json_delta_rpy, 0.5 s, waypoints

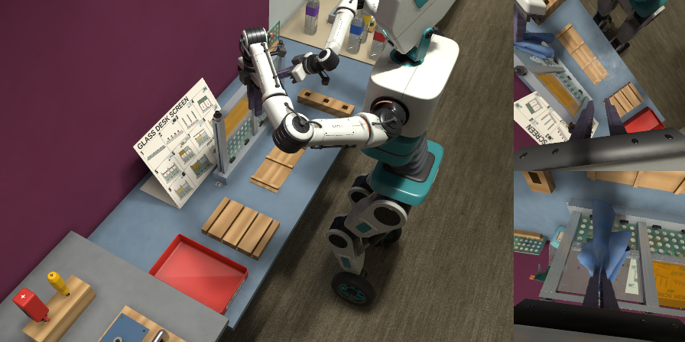R 539 -38 985, 81 -1 -58, 1 100 -1, 5. L 439 290 1120, 0 0 -100, -87 50 0, 26. Base. Camera -97 1227 2108, 32 -56 -77, -87 -49 -1

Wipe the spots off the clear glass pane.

{"right": {"position": {"x": 4.9, "y": 41.0, "z": -1.1}, "rotation": {"roll": 0.3, "pitch": -0.6, "yaw": -0.1}, "grip": 0.00}, "left": {"position": {"x": 1.1, "y": 0.3, "z": -1.1}, "rotation": {"roll": -0.1, "pitch": 0.1, "yaw": 0.0}}, "base": {"forward": -0.2, "left": 0.0, "turn_left": 0.0}}
